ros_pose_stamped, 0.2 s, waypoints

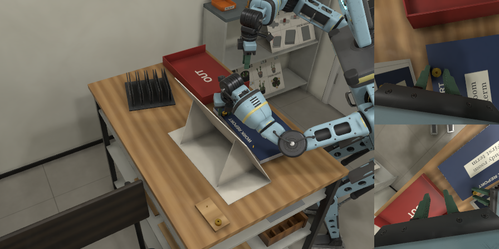R 539 -127 178, 0 1 -100, -14 99 1, 33. L 615 49 41, 7 -34 -94, -98 -19 0, 33. Base. Camera 646 1237 1020, 8 -74 -66, -99 -11 0
right_pose: {position: {x: 0.5388, y: -0.1273, z: 0.1777}, orientation: {x: 0.070, y: -0.998, z: -0.004, w: 0.001}}
right_gripper: {position: 0.0331}
left_pose: {position: {x: 0.6151, y: 0.0491, z: 0.0412}, orientation: {x: 0.758, y: -0.627, z: 0.139, w: 0.112}}
left_gripper: {position: 0.0325}
base: {forward: 0.0000, left: 0.0000, turn_left: 0.000}

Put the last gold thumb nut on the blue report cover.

right_pose: {position: {x: 0.5388, y: -0.1274, z: 0.1775}, orientation: {x: 0.070, y: -0.998, z: -0.004, w: 0.001}}
left_pose: {position: {x: 0.6152, y: 0.0490, z: 0.0428}, orientation: {x: 0.758, y: -0.627, z: 0.139, w: 0.112}}
base: {forward: -0.0001, left: 0.0001, turn_left: 0.000}
